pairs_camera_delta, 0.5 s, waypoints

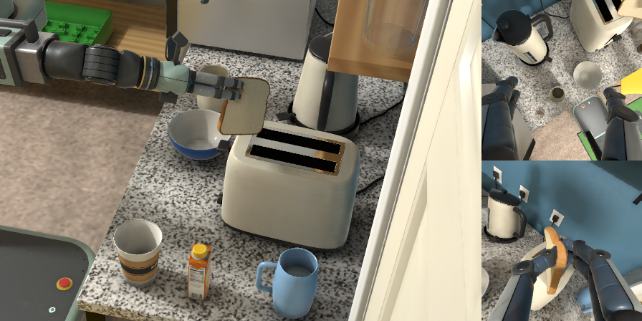R -17 -135 1382, 93 13 34, 31 20 -93, 0, tips 0 -7 147, 12 8 148, -12 8 148. L -26 -380 1598, 24 87 42, -67 46 -57, 126, tips 0 75 145, 12 -74 147, -12 -74 147. Camera 2035, 6 -75 -66

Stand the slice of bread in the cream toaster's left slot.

R: position x=+70 y=-9 z=+20 rotation rx=+16.7 ry=+21.1 rz=+14.7 thumb thumb_x=+0 thumb_y=+5 thumb_z=-2 index index_x=+0 index_y=-5 index_z=-2 middle middle_x=+0 middle_y=-5 middle_z=-2 | L: position x=+0 y=+0 z=+0
